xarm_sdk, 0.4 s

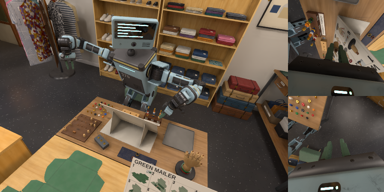R 429 -389 1119, 0 0 -100, 76 -65 0, 26. L 336 450 999, 6 -42 -91, 99 13 1, 16. Base. Camera 1045 666 1703, -70 -37 -60, -53 84 10
right.set_servo_cartesian([429.3, -389.1, 1119.2, -180.0, 0.0, 49.2])
right.set_gripper_position(202)
left.set_servo_cartesian([336.1, 450.1, 998.7, 179.7, 25.0, 97.3])
left.set_gripper_position(125)
base.move(0.0, 0.0, 0.0)

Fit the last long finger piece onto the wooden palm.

right.set_servo_cartesian([429.3, -388.8, 1119.3, -180.0, 0.1, 49.2])
left.set_servo_cartesian([336.2, 450.3, 998.5, 179.7, 25.0, 97.3])
left.set_gripper_position(0)
base.move(11.8, 66.6, 0.2)
